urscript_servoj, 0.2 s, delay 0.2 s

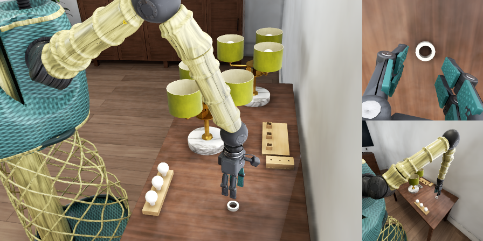R joints 142 47 -24 110 -49 -22 56, 506 -647 96, 0 1 -100, -85 -52 0, 53. Torso joints 688. Base. Camera 0 -1370 937, 35 77 -53, 89 -46 -7
servoj([2.4791, 0.8193, -0.4146, 1.9144, -0.8545, -0.3788, 0.9773])
rq_move(133)
set_torso([0.688])
set_base([0.000, 0.000, 0.0000])

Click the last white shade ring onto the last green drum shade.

servoj([2.4658, 0.8198, -0.4170, 1.9091, -0.8564, -0.3628, 0.9791])
set_base([0.000, 0.000, -0.0002])
